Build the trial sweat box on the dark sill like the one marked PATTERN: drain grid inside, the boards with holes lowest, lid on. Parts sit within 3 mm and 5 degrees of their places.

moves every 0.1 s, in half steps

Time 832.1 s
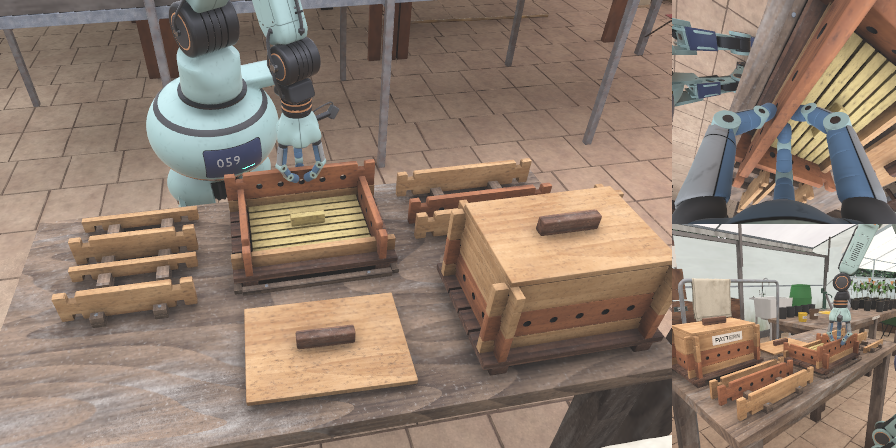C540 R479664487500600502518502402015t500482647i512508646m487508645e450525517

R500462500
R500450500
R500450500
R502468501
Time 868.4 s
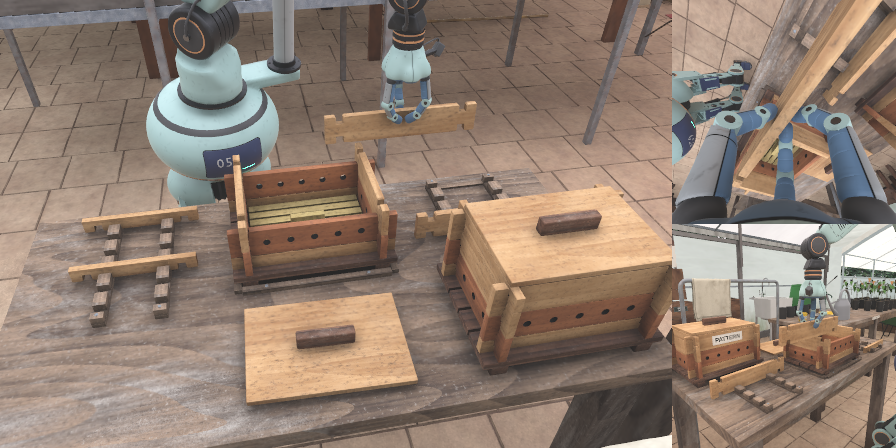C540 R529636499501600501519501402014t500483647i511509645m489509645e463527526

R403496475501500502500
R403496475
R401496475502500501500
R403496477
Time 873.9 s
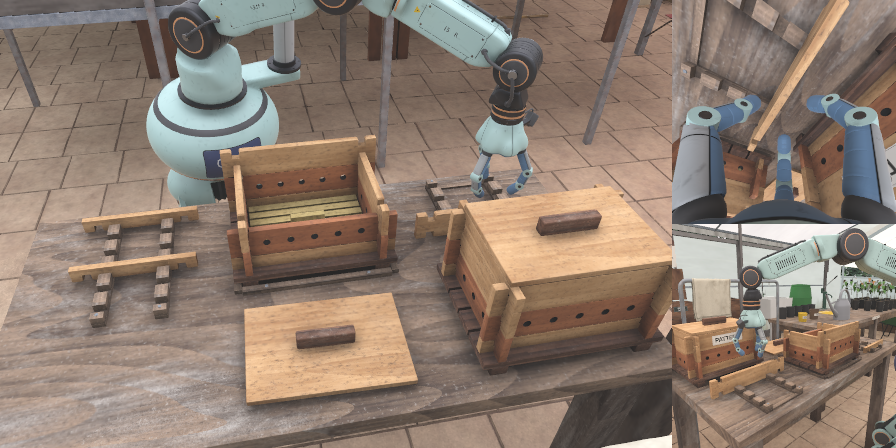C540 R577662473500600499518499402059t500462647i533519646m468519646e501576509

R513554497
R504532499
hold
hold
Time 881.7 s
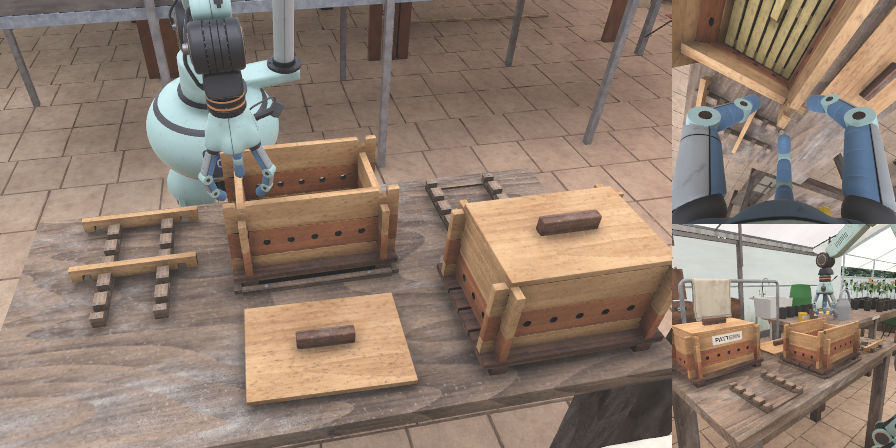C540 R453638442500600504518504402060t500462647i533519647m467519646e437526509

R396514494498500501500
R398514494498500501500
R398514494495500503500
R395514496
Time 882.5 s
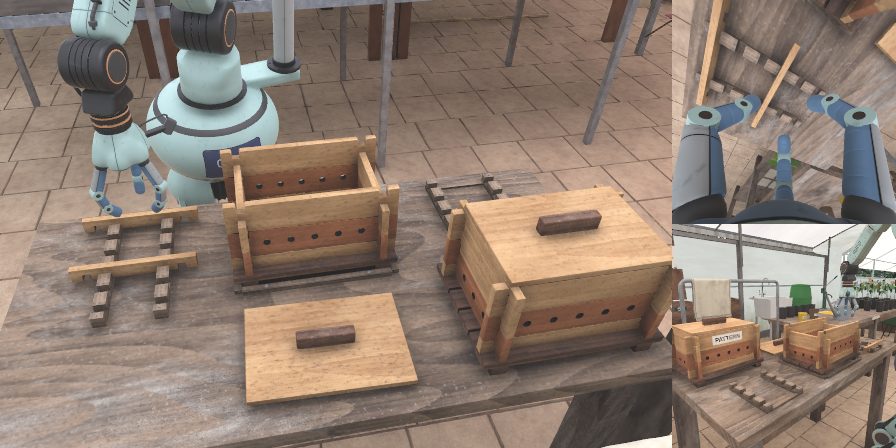C540 R409645440500600500518500402060t500462647i533519647m467519646e423528504

R441578496
R469592498
R488598499
R498590501
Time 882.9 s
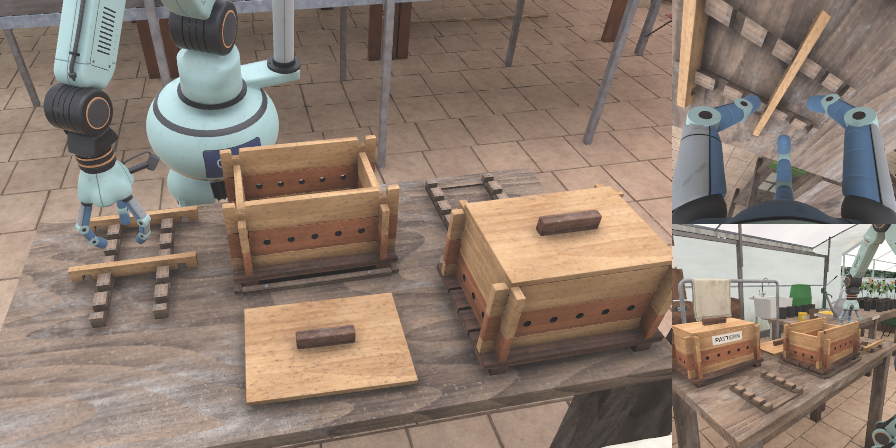C540 R398666439500600500518500402060t500462647i533519647m467519646e417536492

R501572502
R502554501
R500532500
hold
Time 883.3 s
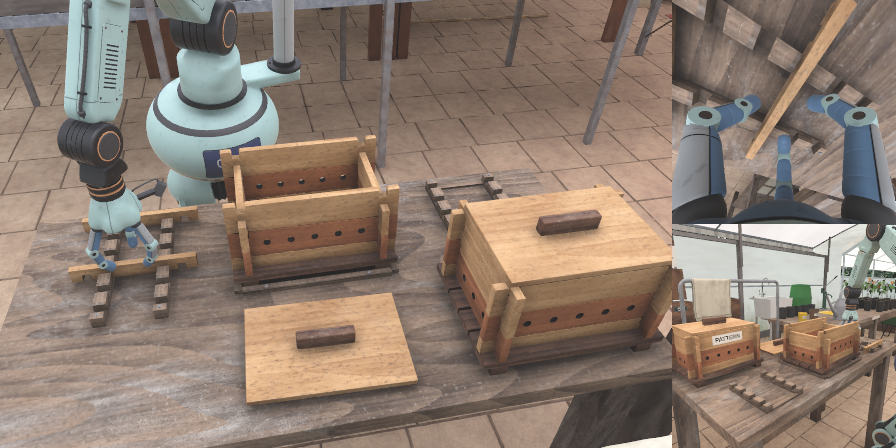C540 R398678439500600500518500402060t500462647i533519647m467519646e415543485

hold
hold
hold
R502518501t500507500i495497500m505497500
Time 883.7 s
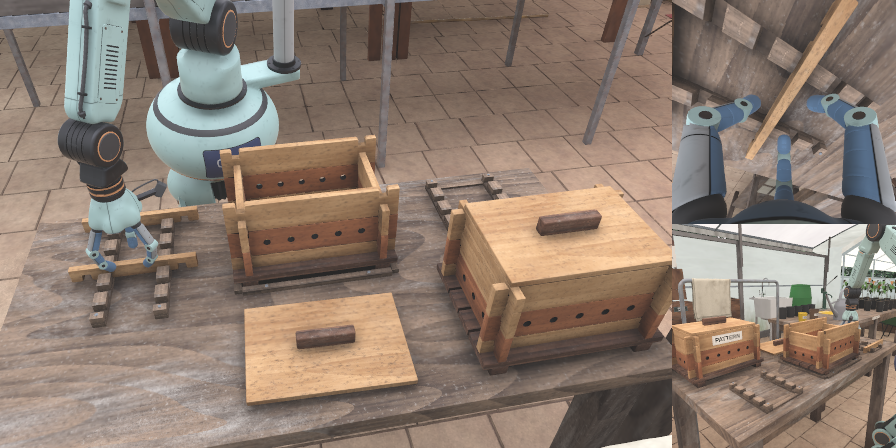C540 R398678439500600500518500402060t500462647i533519647m467519646e415543485

R502536501499498502500t500513500i490494500m510494500
R500536500t500513500i490494500m510494500
R500526500t500513500i489494500m510494500
Rt500513500i489494500m510494500
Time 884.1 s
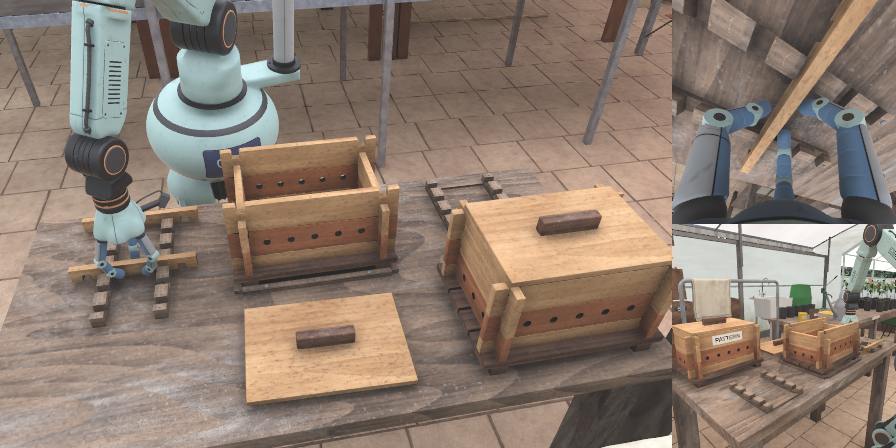C540 R398684439499600500519500402038t500474647i524514647m476514647e415547481

R500504500t500506500i490494500m510494500
Rt500506500i495497500m504497500
Rt500503499i499498499m501499499
Rt500507497i496497497m503497497
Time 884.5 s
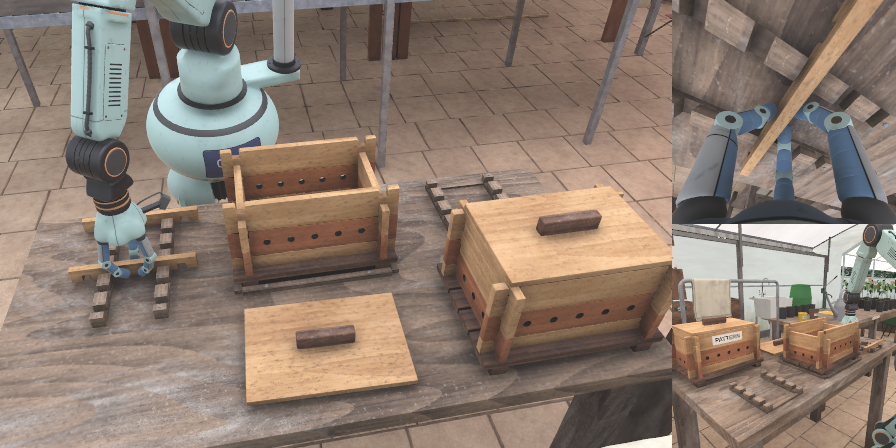C540 R398685439499600499519500402020t500483648i515510647m484510647e415548481

Rt500509495i493494495m507495495
Rm507495497
R500496500i495494497m505495497
R500482500t500508497i497494498m502495499
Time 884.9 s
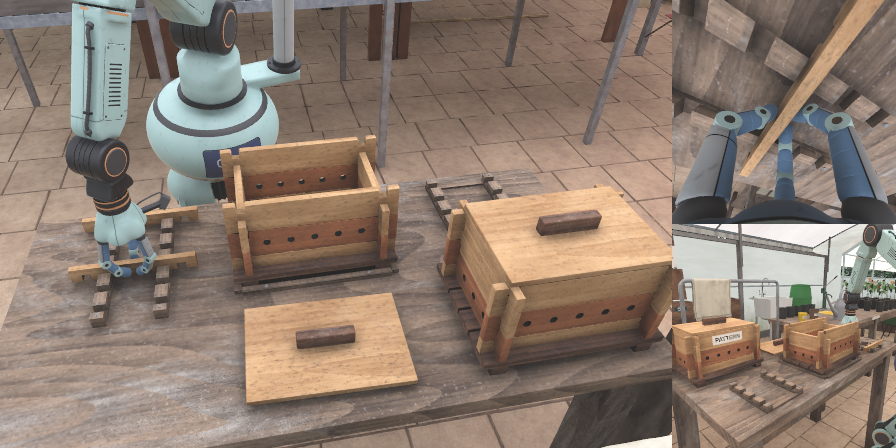C540 R398685439499600499519500402015t500484647i512509645m488509645e415548481

R502462501i498494498
R502440501
R506422502500496500500m501494498
R515408506500488500500i495495497m504496497
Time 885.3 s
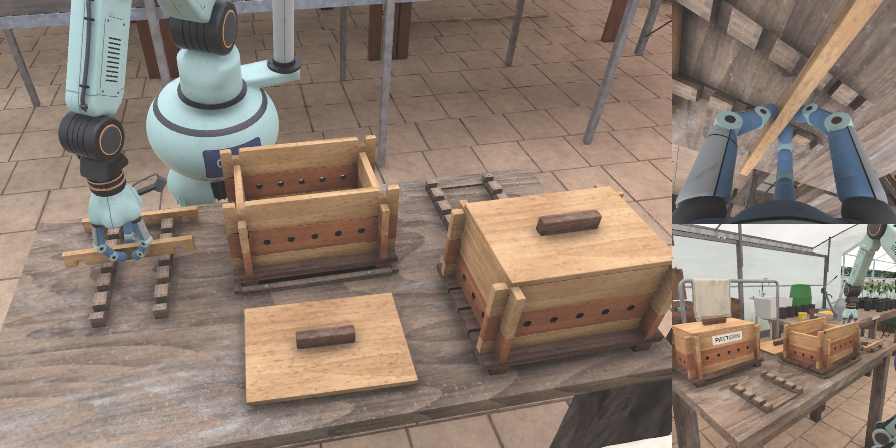C540 R399675439499600499520499402015t500483647i512509645m488509645e417540488

R526404511502480501500
R537412515502470501500
R545428517504464501500
R547444517504462501500
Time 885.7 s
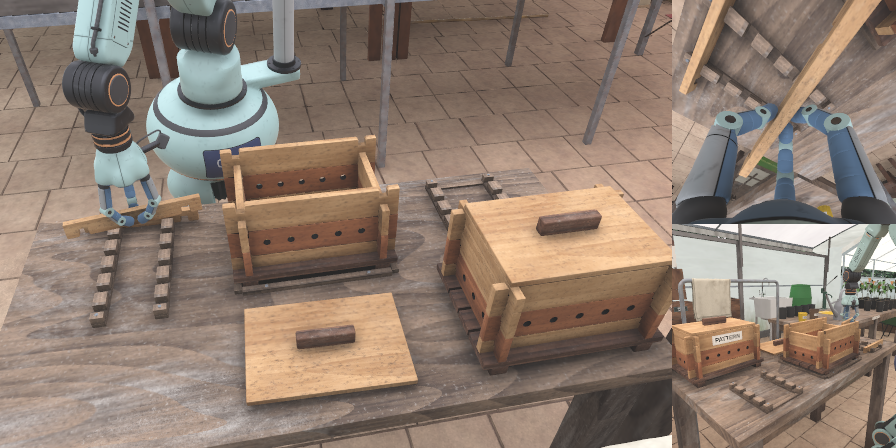C540 R407654443498600500541501409014t500484647i510509645m489509644e423529502

R545456517501462502500
R543466518501464502500
R545470519502462501500
R543472516502462501500
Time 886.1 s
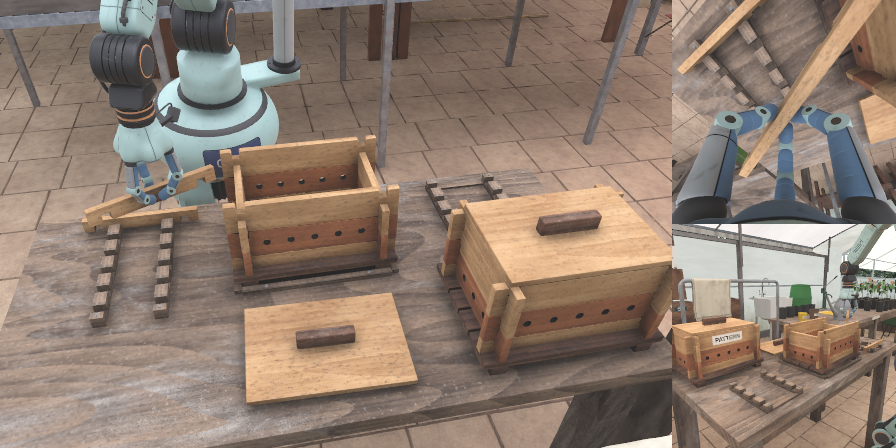C540 R417645446496600500565502424014t500484647i510509645m489509644e428524511

R543476516503464503500
R543476516503462503500
R543476518502462501500
R541476518502462501500
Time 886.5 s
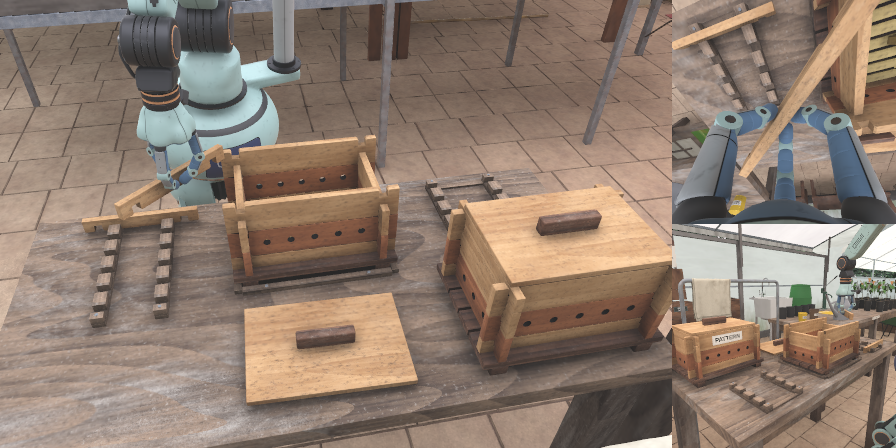C540 R426640450494600500584505446014t500484647i510509645m489509644e431522517

R543474518502462501500
R543476518502462501500
R543476516501462502500
R543474516501462502500
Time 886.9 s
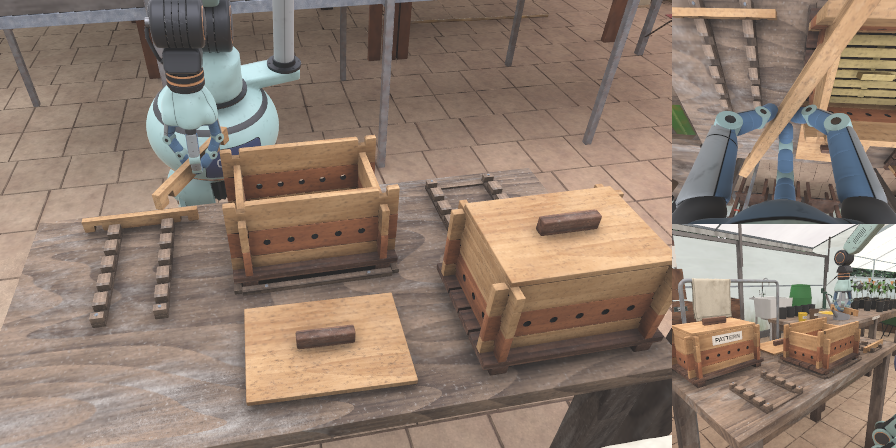C540 R436634454492600499596507473014t500484647i510509645m489509644e432519524

R545474519502464501500
R545480519502464501500
R545486519503462503500
R545504517501464502500
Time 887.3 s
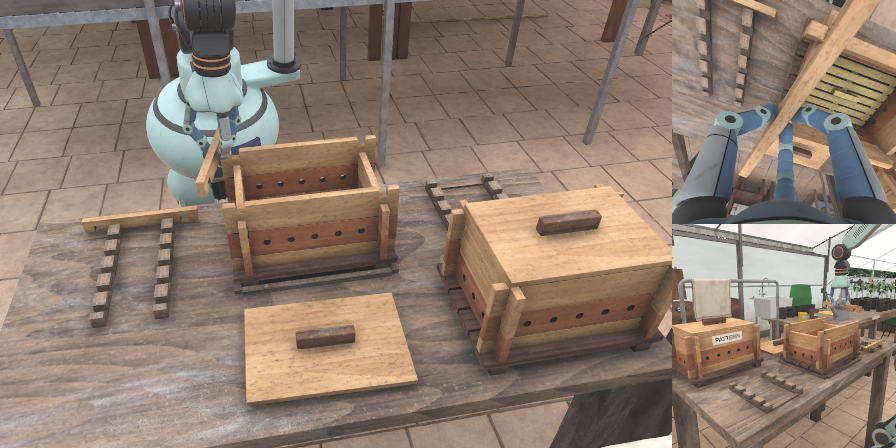C540 R445630458491600498600509501014t500484647i510509645m489509644e433518529

R539522515502468501500
R526540511502478501500
R513546506500490500500
R506530502
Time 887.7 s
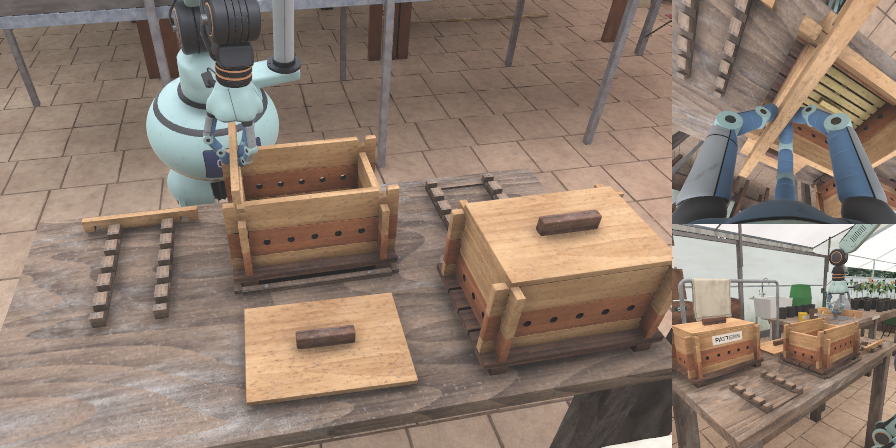C540 R451636460490599498598510518014t500484647i510509645m489509644e436519525

hold
hold
hold
hold
hold
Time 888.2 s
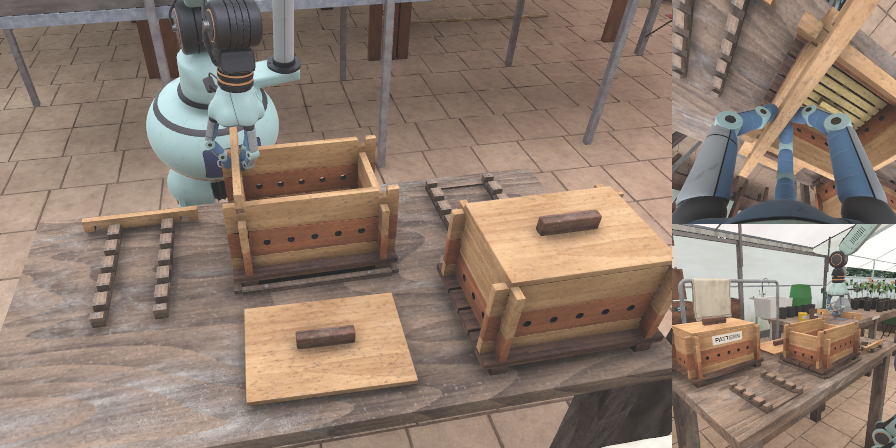C540 R452638460490600497598510518014t500484647i510509645m489509644e436519525

hold
R498510501501500502500
R497520503501498504500
R498528501
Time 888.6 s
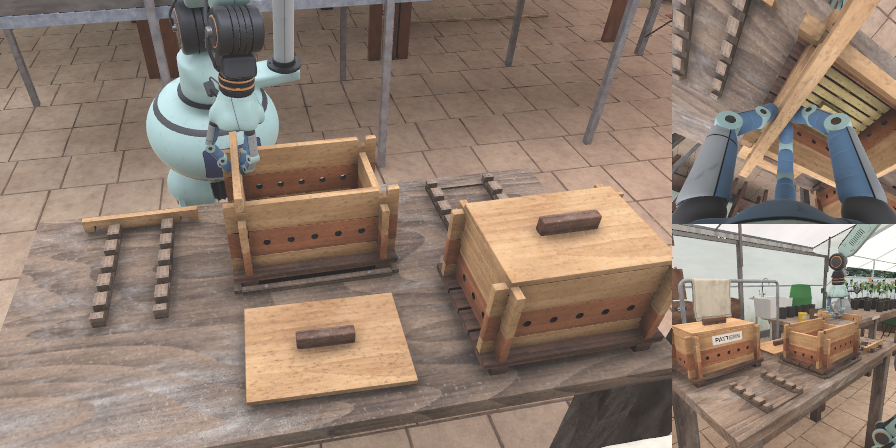C540 R452641461489599498597512519014t500484647i510509645m489509644e437520523

R499532502499500502500
R500532500
R500526500
R500522500
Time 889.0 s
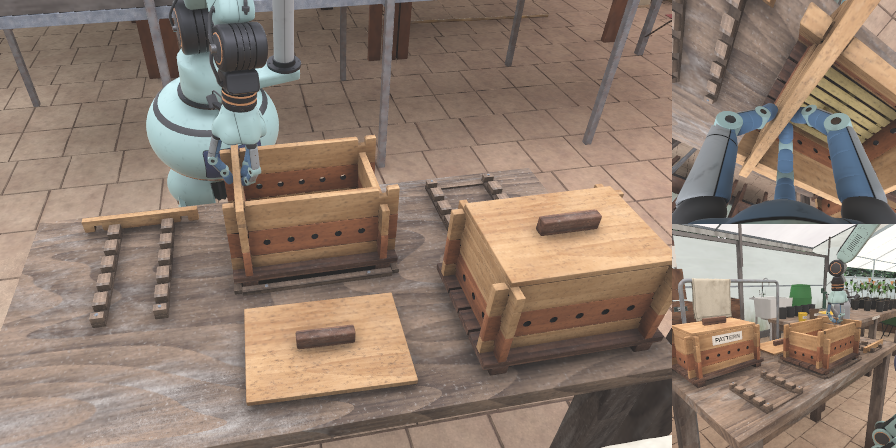C540 R451648461488599498597512519014t500484647i510509645m489509644e438522519

R500516500
R500508500
hold
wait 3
Rt500505497i500497499m500497500
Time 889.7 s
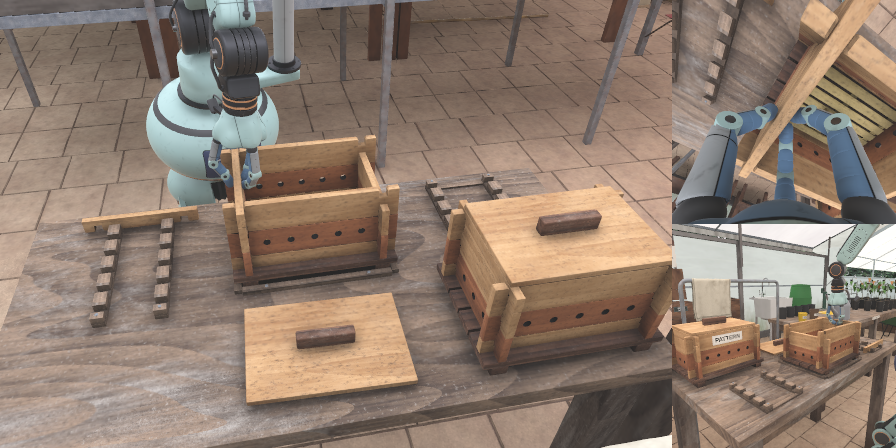C540 R452649461488599497597512519013t500484647i510509644m489509644e439522517

R500496500t500495499i509502501m491502502
R500476500t500483500i519508503m482508503
R498452499t500480500i521509502m479510502
R493432502498504499500t500484500i516508501
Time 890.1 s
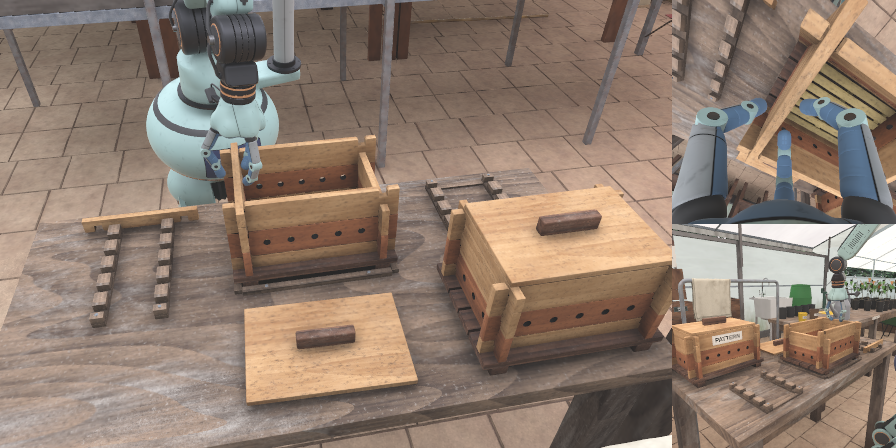C540 R451642461488599497598512519049t500466647i528516647m472517647e437521521

R486430504498510499500i508504500m492504500
R471462507501522498500t500498500
R458500509501532498500
R451524511499534498500
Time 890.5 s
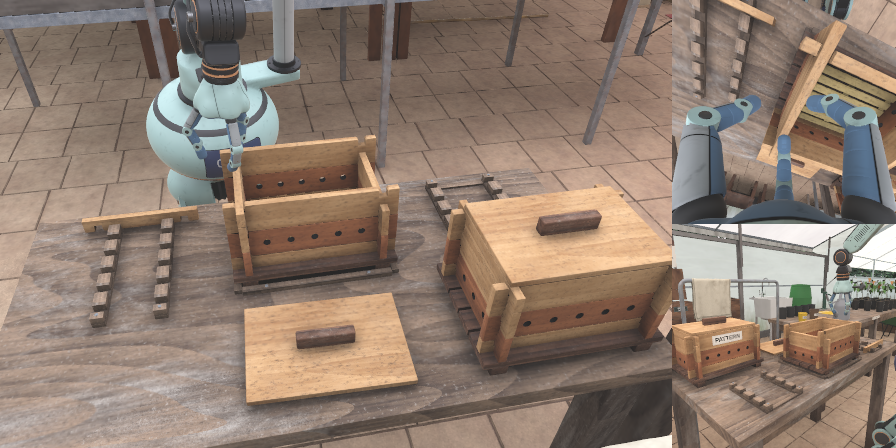C540 R444636463489599498599511500060t500462647i533519647m467519647e434518528

R451532511499536498500
R451534511499536498500
R453534512498536499500
R455534512498536499500
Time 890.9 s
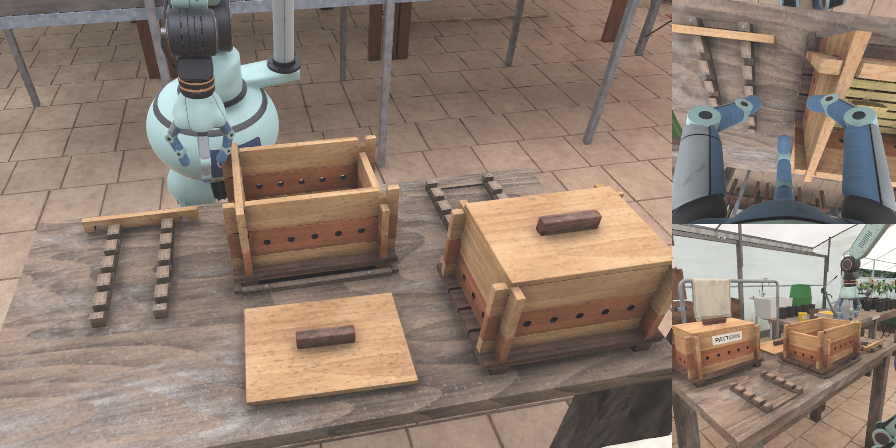C540 R433644465491600500596509473060t500462647i533519647m467519647e432519526

R455534512499536498500
R453534512499536498500
R456532510498534499500
R456530510498534499500
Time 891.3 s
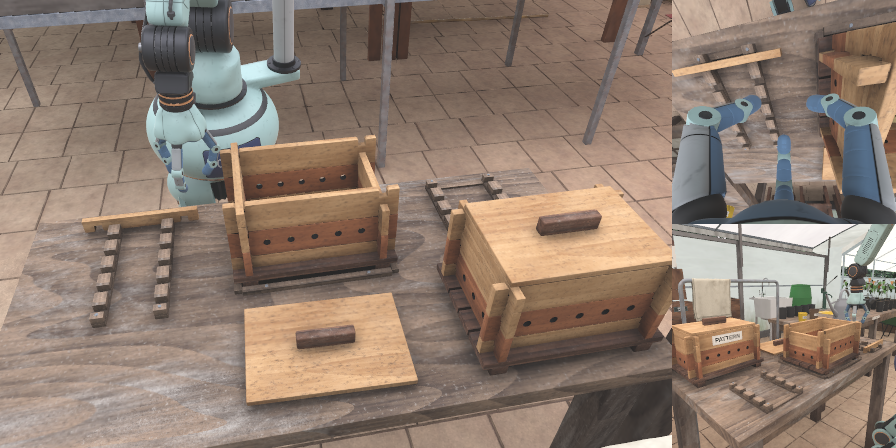C540 R423651468493600501585506448060t500462647i533519647m467519647e431520522

R456532510498536499500
R455534512499536498500
R455532512497536497500
R455532512496536499500
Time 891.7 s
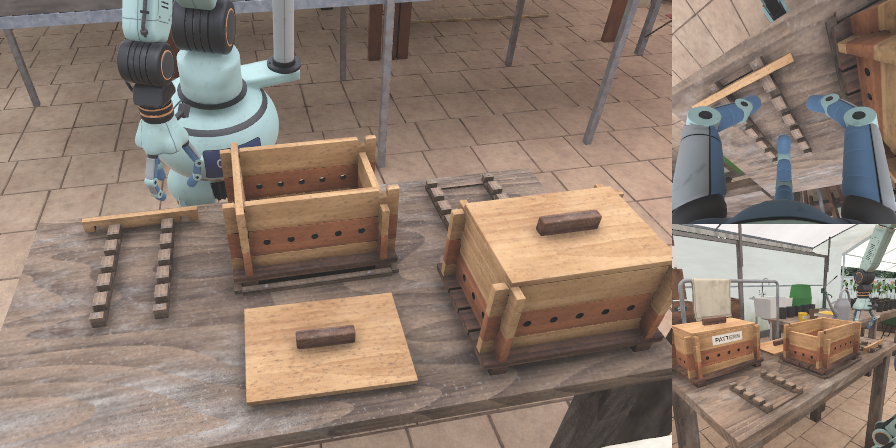C540 R413658471496600501568503427060t500462647i533519647m467519647e427522516

R456532510498534499500
R453534512499536498500
R453534512499536498500
R453534512498536499500
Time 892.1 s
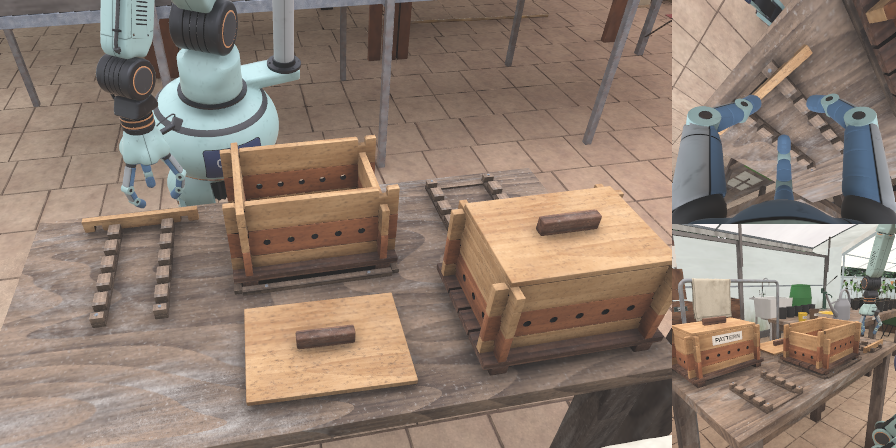C540 R403666473498600500546501411060t500462647i533519647m467519647e422525509

R453534512498534499500
R453534512498532499500
R457534511498530499500
R468538510498522499500
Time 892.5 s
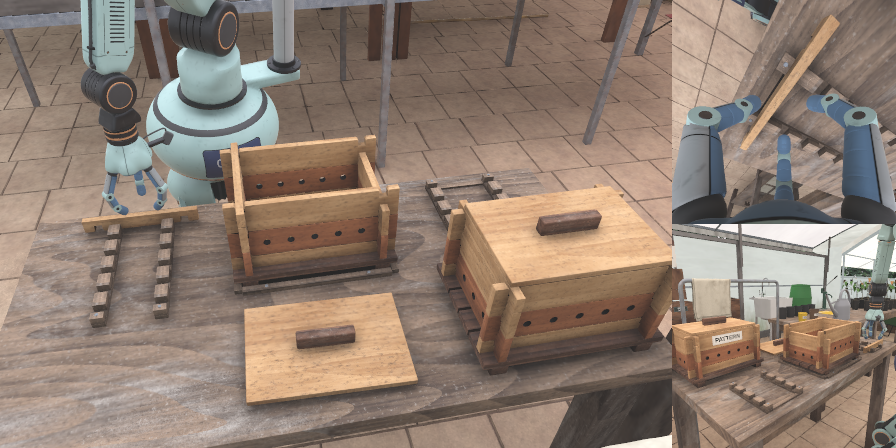C540 R394674476499600499523499403060t500462647i533519647m467519647e414529502

R480538505500514500500
R491524502500506500500
hold
R501500502500500500500
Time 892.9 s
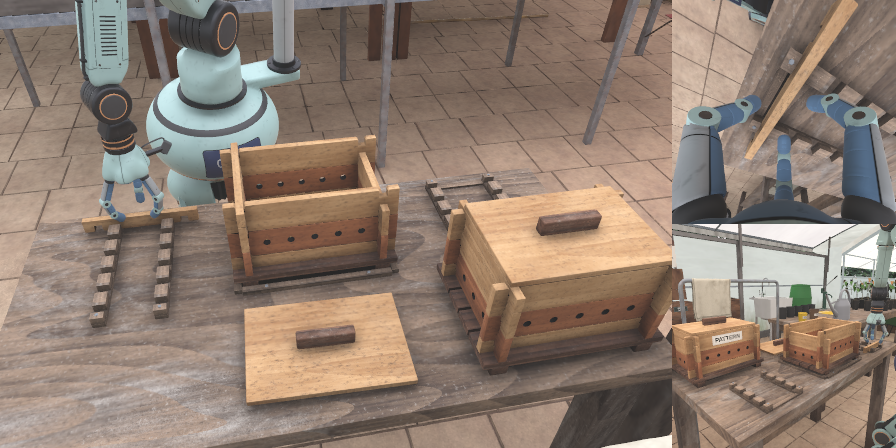C540 R392678476499600499519499402060t500462647i533519647m467519647e410533498

hold
hold
hold
R500520500t500512500i490494500m510494500
R498538499
